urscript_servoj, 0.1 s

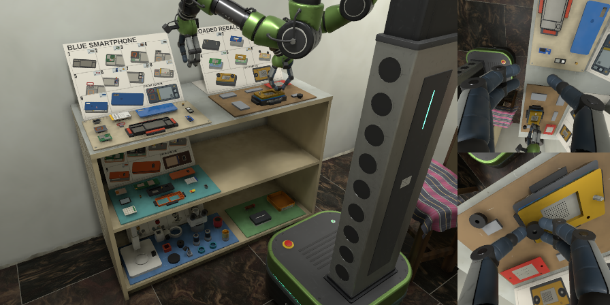R joints -29 21 54 -22 -105 -35, 484 -38 822, 3 5 -100, 43 90 5, 17, tips 0 -18 145, 12 15 146, -12 16 146. L joints 31 -3 116 20 -79 151, 452 401 1014, -1 0 -100, 100 -1 -1, 39, tips 0 28 145, 12 -28 147, -12 -28 146. Torso joints 772. Base. Camera -633 920 1365, 73 -45 -52, -53 -85 0
servoj([-0.5061, 0.3591, 0.9443, -0.3757, -1.8278, -0.6181]) # right
rq_move(222) # right
set_thumb([0.000, -0.018, 0.145]) # right
set_index([0.012, 0.015, 0.146]) # right
set_middle([-0.012, 0.016, 0.146]) # right
servoj([0.5398, -0.0451, 2.0230, 0.3472, -1.3723, 2.6303]) # left
rq_move(177) # left
set_thumb([0.000, 0.028, 0.145]) # left
set_index([0.012, -0.028, 0.147]) # left
set_middle([-0.012, -0.028, 0.146]) # left
set_torso([0.772])
set_base([0.000, 0.000, 0.0000])

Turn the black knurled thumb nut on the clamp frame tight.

servoj([-0.4365, 0.4121, 0.8653, -0.0327, -1.9269, -0.0468]) # right
rq_move(251) # right
set_thumb([0.000, -0.004, 0.140]) # right
set_index([0.012, 0.007, 0.143]) # right
set_middle([-0.012, 0.009, 0.143]) # right
servoj([0.5407, -0.0446, 2.0228, 0.3484, -1.3731, 2.6301]) # left
set_index([0.012, -0.027, 0.147]) # left
set_base([0.000, 0.000, 0.0001])
